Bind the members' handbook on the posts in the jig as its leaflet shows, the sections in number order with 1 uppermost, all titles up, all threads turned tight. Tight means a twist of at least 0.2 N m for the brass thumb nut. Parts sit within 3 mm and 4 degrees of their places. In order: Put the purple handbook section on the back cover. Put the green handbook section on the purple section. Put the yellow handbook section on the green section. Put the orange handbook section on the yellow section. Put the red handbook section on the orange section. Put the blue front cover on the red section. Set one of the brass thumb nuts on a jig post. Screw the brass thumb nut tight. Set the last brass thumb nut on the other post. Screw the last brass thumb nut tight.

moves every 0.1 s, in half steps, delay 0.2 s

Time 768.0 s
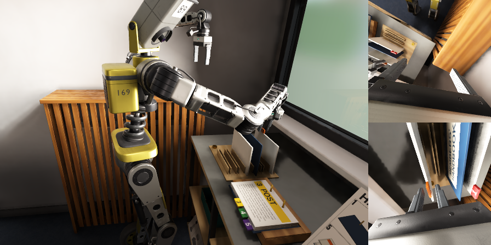C522 R604605484496597524401500486028e560564417 L527532534500600500459500591110e466489571

hold
hold
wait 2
R500480500
R500456500
R500428500
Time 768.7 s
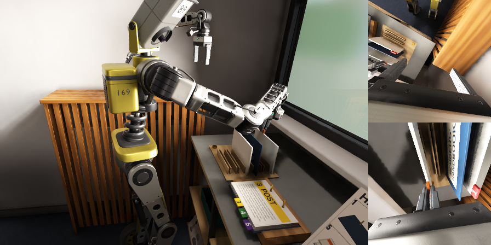C522 R604605484496597524401500486005e560564417 L527532534500600500459500591110e466489571

R501418497499500498500
R501428479501502488500
R502448457501506479500
R503472428502508471500
R502492411502508466500
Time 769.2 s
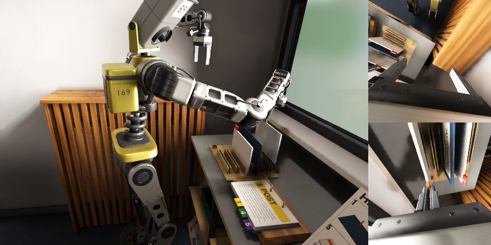C522 R605588483500597525401503486005e562558415 L527532534500600500459500591110e466489571

R500516401503508463500
R496534398503508463500e446516371
R493546400501508464500e435504371
R490552403498510463500
R484558410498510463500
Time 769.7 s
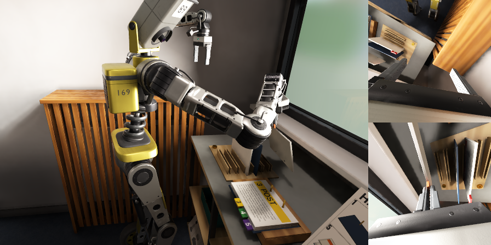C522 R605588459532591526406535495005e554563386 L527532534500600500459500591110e466489571

R480562415498510463500
R472564418498508463500
R465560421498508463500
R464542428496504462500
R466522437494502463500
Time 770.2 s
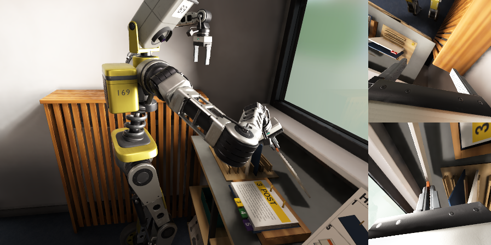C522 R600606433566572521426567502005e531555355 L527532534500600500459500591110e466489571

R461504445494500463500
R455496452493498461500
R445494458495494461500
R433496461497492461500
R421504460502488462500
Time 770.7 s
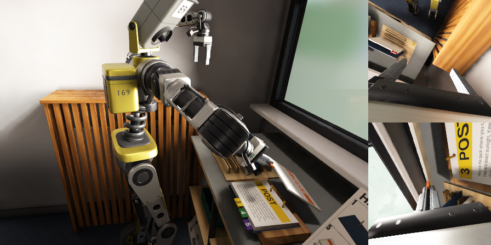C522 R588610418587546519453589498005e525544349 L527532534500600500459500591110e466489571

R412512458504486463500
R407520458504484463500
R408526459505482464500
R421530464504482471500
R438530472503486479500
